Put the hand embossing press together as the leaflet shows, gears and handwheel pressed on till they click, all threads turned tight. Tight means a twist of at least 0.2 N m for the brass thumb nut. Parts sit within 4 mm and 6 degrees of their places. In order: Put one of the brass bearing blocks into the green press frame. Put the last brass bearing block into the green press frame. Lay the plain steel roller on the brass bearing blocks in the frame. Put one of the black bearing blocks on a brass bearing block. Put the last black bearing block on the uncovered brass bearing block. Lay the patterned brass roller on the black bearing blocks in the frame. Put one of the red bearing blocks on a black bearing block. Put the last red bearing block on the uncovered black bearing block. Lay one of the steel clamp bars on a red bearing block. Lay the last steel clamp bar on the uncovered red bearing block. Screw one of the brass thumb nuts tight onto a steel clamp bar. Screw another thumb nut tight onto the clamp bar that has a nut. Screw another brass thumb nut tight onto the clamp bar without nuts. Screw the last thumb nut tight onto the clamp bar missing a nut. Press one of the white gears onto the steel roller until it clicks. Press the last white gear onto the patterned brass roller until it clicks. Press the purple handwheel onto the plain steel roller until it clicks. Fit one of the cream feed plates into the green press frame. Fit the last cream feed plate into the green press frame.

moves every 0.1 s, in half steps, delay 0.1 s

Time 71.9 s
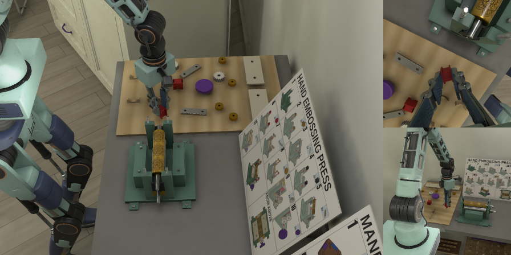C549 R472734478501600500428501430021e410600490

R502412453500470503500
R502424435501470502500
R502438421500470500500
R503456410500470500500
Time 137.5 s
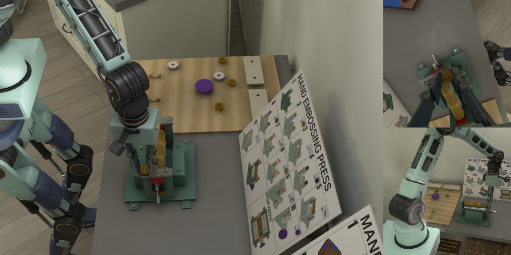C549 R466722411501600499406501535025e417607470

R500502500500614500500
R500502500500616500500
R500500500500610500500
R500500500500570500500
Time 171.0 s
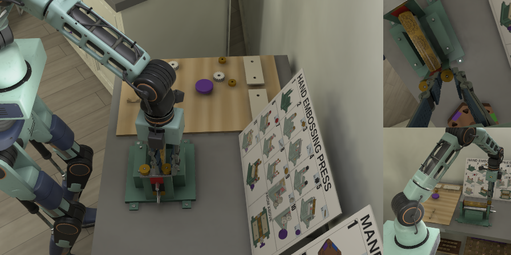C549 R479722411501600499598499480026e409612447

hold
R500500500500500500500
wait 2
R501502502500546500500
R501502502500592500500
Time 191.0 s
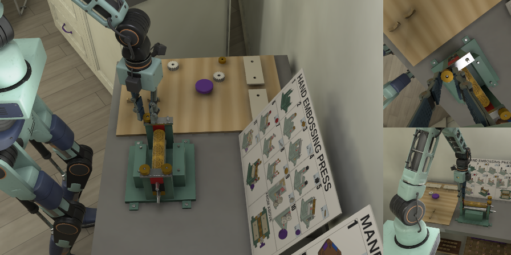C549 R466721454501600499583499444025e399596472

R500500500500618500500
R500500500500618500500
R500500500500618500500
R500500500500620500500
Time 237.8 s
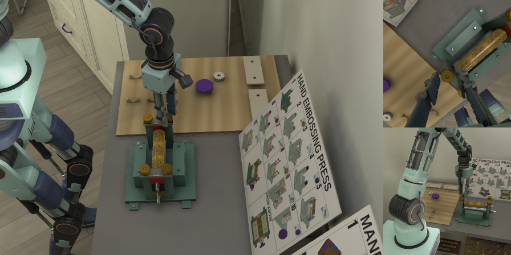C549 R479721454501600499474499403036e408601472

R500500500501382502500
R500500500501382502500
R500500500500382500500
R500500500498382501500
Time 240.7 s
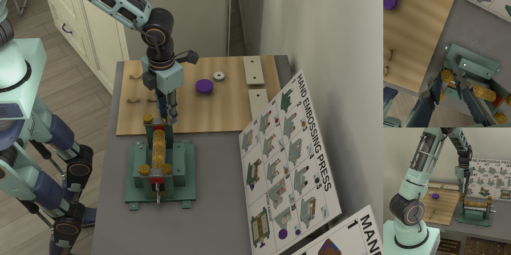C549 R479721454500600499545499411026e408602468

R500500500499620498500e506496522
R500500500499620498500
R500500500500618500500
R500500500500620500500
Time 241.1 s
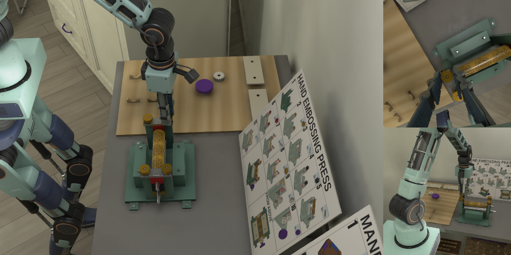C549 R479721454500600499458499409026e409601473

R500502500500618497500
R500500500500618497500
R500500500500618500500
R500500500500618500500
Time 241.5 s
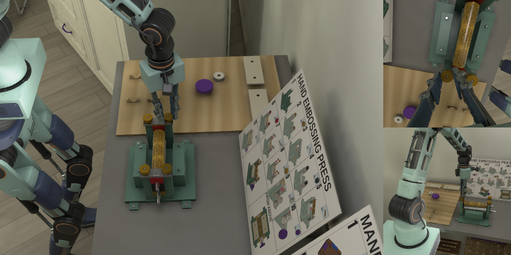C549 R479721454501600499403500476026e411601479

R500500500502620499500
R500500500502618499500
R500500500499618498500
R500500500499618498500
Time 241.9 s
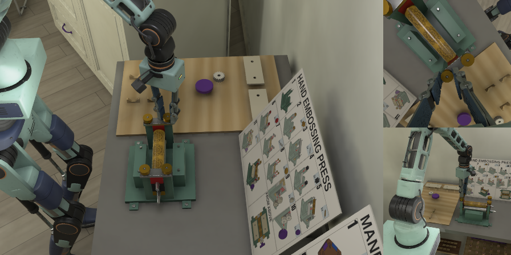C549 R479722454501600500421501561026e413602485

R500500500499618498500
R500500500499618498500
R500500500500612500510e508506525
R500500500500568500500
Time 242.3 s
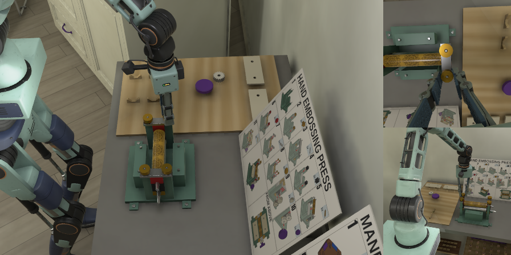C549 R479722454501600500496500600028e415603491

hold
hold
R500500500498492501500
R500500500498452501500
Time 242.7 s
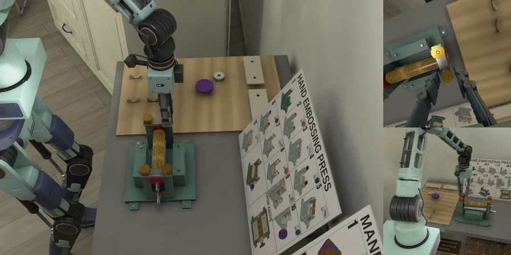C549 R479722454500600499505501600036e415603492

R500502500500406500500
R500500500500388500500
R500500500500382500500
R500500500500380500500
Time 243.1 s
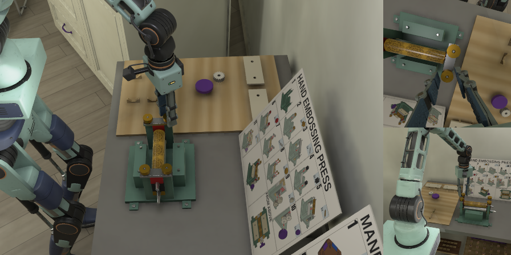C549 R479722454501600499433501574036e413602486

R500500500500384500500
R500500500500384500500
R500500500498384501500
R500500500498384501500
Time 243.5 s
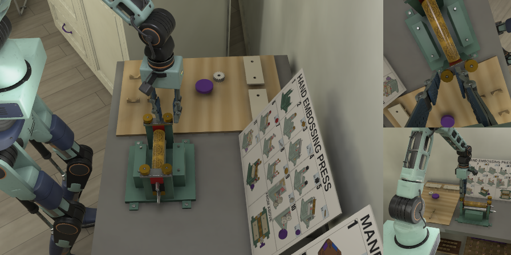C549 R479722454501600499400501495036e411601481

R500500500501384502500
R500500500501384502500
R500500500500382500500
R500500500498384501500
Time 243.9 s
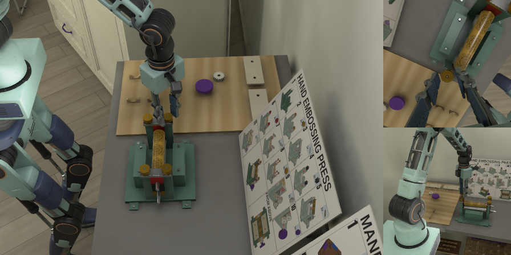C549 R479722454501600499441500419036e410601475

R500500500498384501500
R500500500500384500500e491504465
R499500498501384502500
R499500498500382503500
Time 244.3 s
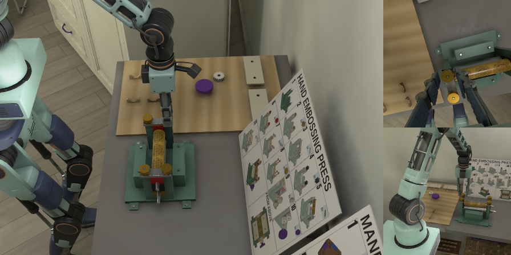C549 R479722454501600499525499403036e408602468

R501500502500382500500
R500500500500384500500
R499500498500382500500
R500500500500384500500
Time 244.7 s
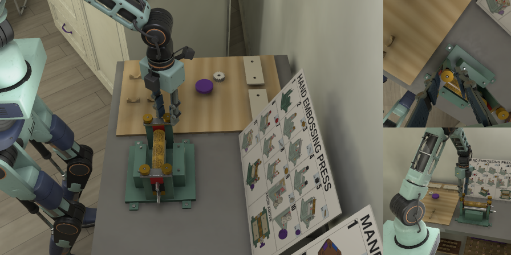C549 R479722454501600499591499458036e406603462

R500500500500392500478
R500500500500432500500
R500500500500476500500
hold
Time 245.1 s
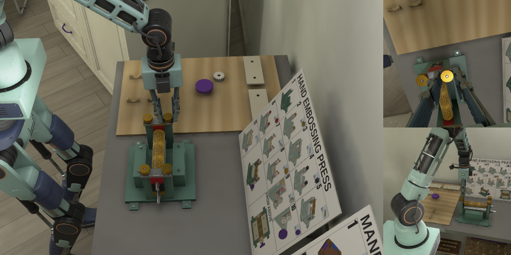C549 R479722454501600499600499509026e405604458

hold
hold
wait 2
R500500503500546500500
R500500503500594500500
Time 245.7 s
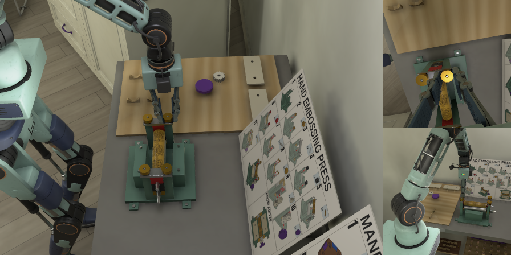C549 R479722454501600499600499505026e405603460

R500500503500608500500
R500500503500610500500
R501500502502612499500
R501500502502612499500
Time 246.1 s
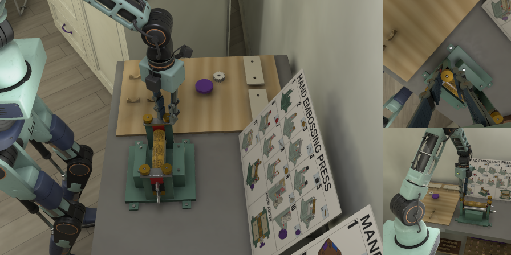C549 R479722454501600499572499431026e407602466

R501500502500612500500
R501500502500612500500
R501500502500610500500
R500500500499612498500e503498519
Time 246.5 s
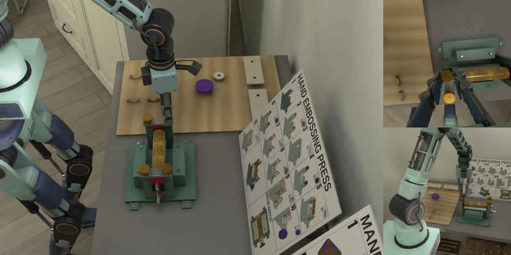C549 R479722454500600499497499400026e409602472

R500500500499612498500
R500500500502612499500
R500500500502610499500
R500500500500610500500
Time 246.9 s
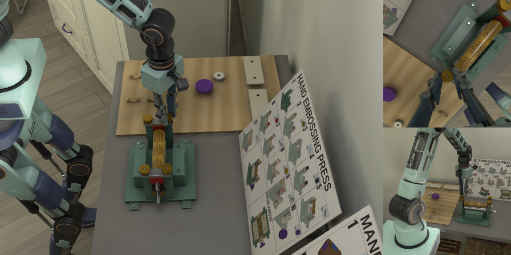C549 R479722454501600499424500435025e410601476

R500500500500612500500
R500500500499612498500
R500500500499610498500
R500500500500610500500
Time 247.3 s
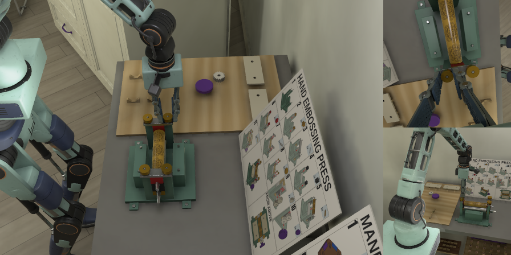C549 R479722454501600499401501513025e412602482

R500500500502612499500
R500500500499604498500
R500500500499568498500
R500500500500526500500
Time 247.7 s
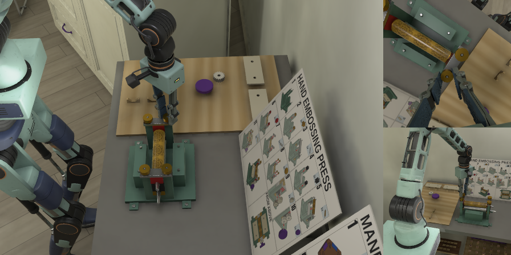C549 R479722454501600499437501578026e413602487

hold
hold
R500500500500542500500
R499500498500578500500
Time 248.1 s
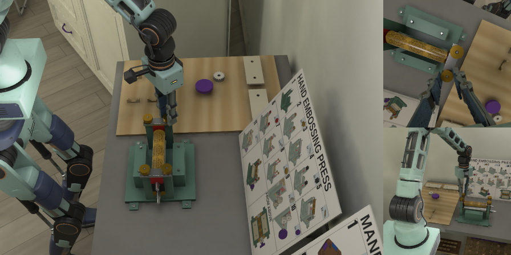C549 R479722454501600499444501583026e414603488

R500500500500558500500
R500500500500522500500
hold
hold
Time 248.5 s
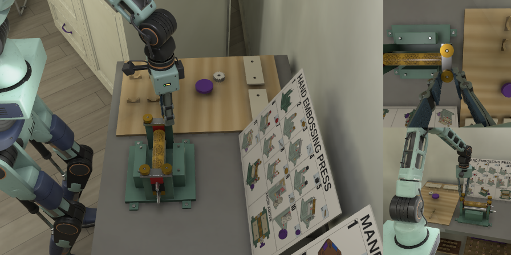C549 R479722454501600499474501597025e415603490

hold
R500500500500502500510
R500500500500502500508
hold
hold
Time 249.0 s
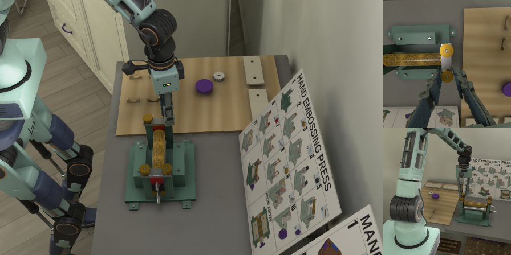C549 R479722454501600499475501597034e415603490

R500496500500498500500
R500474503503496500500
R501452510506492500517
R500460543517476501500
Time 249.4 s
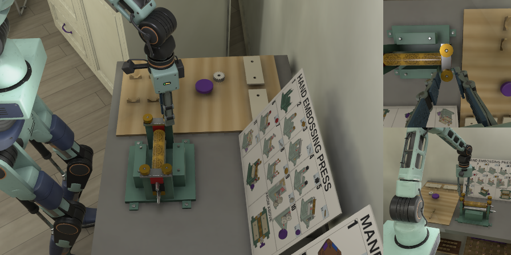C549 R479718455501600501473500596034e412601489

R502482578528460502500
R501510595534456499500
R502528599534454497500
R499536599536454492500
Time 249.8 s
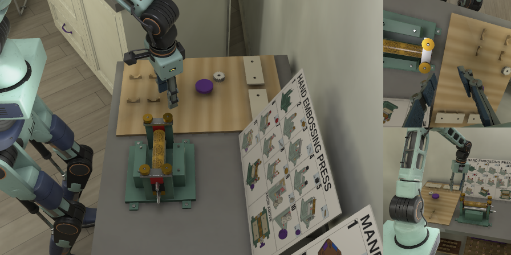C549 R479716471498598521447481583051e413602486

R500536601537456491500
R501536598538458488500
R502536599538458486500
R501536598538460483500
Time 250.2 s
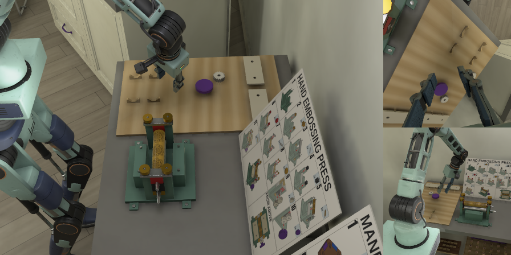C549 R480724493494589544422468553051e420607481

R500538601540460479500
R499536596540464476500
R501536598539466474500e541550459
R501536595537468473500e542558460
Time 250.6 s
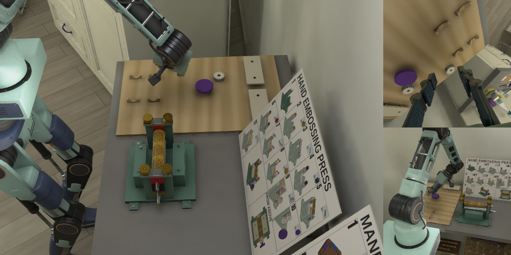C549 R480732515490574566406472518051e428617474

R501536589537472473500e545564466
R502536578534476473500
R500536564529482475500
R500536543521488482500
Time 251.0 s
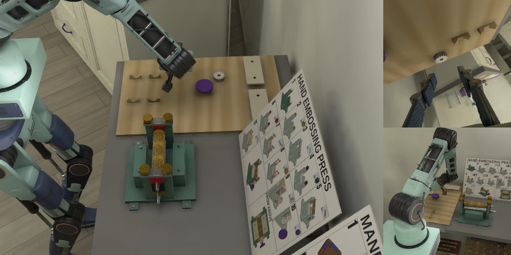C549 R480740534488557581401491492051e437631468

R500530524515490487500
R501518510509496492500
R500506503
hold
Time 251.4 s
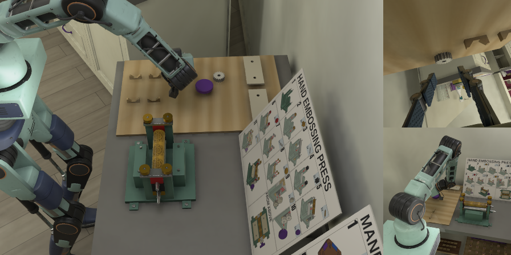C549 R480745538488550586401500486051e441638465

R500500500500500500500
R500502500
R499508498
R497516500
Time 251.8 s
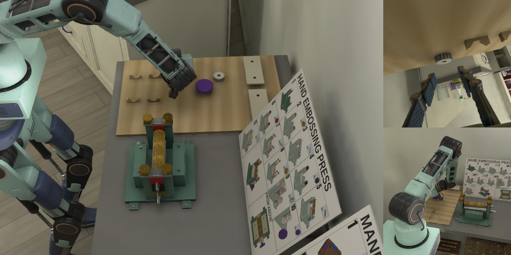C549 R480745539488550586401500486051e441638465

R498524501
R500526500
R500522500
R500516500
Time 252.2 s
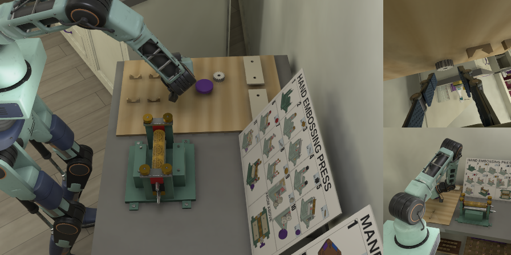C549 R480750538488550586401500486051e442642465

R498510501
R500506500
R500504500
hold
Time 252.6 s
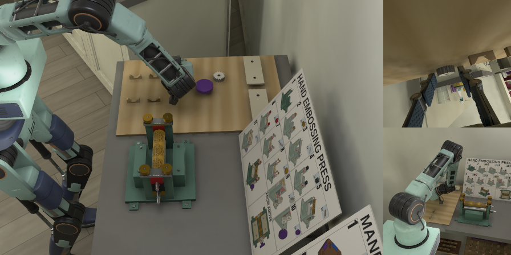C549 R480752539488550586401500486051e443644465

hold
R500498500500500500472
hold
R500500500
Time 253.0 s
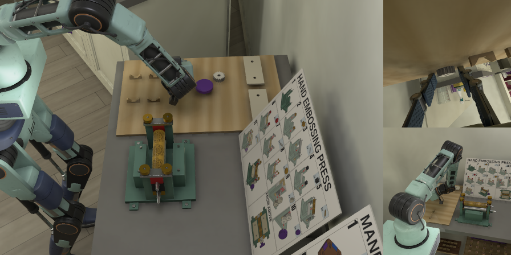C549 R480752539488550586401500486047e443644465

hold
hold
hold
hold
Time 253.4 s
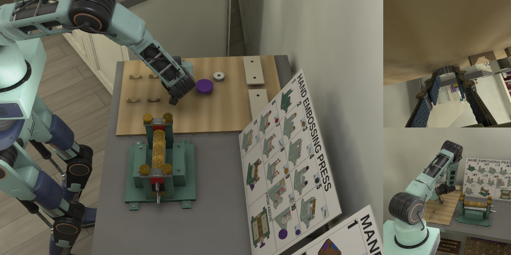C549 R480752539488550586401500486033e443644465

hold
R500470497499496493500
R501440492498490483500
R498426467498482467500
R496430440499474459500
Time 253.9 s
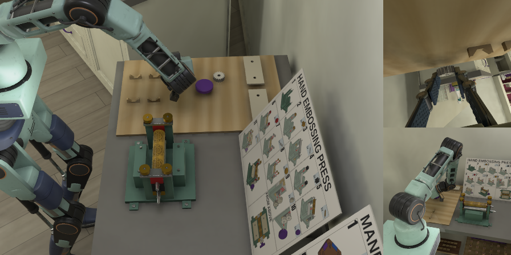C549 R480744537489552585402509481033e438634464

R497438415499470453500
R496450405497470454500
R497456402499470456500
R495458400497468454500
